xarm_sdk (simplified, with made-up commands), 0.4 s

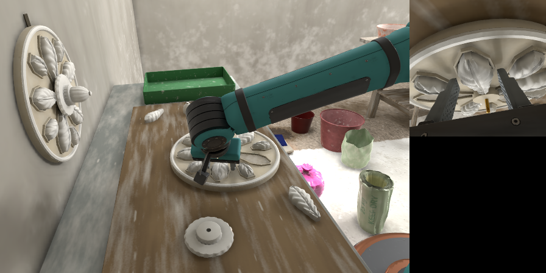R 686 -114 47, -10 -54 -83, 99 -17 -1, 57. Camera 700 495 488, 3 -86 -50, -100 -2 -4
arm.set_servo_cartesian([686.0, -114.3, 47.2, -179.4, 33.4, 80.6])
arm.set_gripper_position(437)

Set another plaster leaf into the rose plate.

arm.set_servo_cartesian([675.8, -108.7, 78.0, -179.2, 33.3, 82.6])
